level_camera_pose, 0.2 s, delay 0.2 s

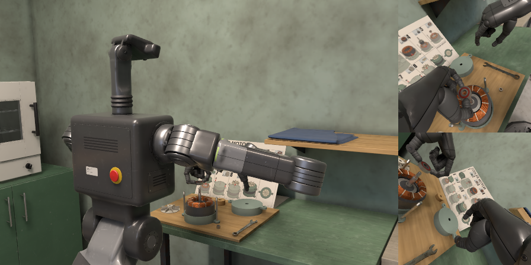R 164 418 1442, 20 90 38, -18 -35 92, 28, tips 15 17 124, 15 76 125, 7 43 74, -10 41 66, -21 39 60. L -10 436 1501, 14 94 -31, -90 0 -43, 16, tips 17 -25 107, 17 -67 108, 6 -45 63, -10 -42 56, -22 -42 51. Base. Camera 595, 0 15 99, 100 2 0
R541604610520590538482465592028t500500500i500500500m500500500r500500500l500500500 L498609625514594469410500457016t500500500i500500500m500500500r500500500l500500500 B500500500

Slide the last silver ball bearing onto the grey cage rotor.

Rm500500499l500500499 L498611625515594470410500457000t500495498i501507497r500500501
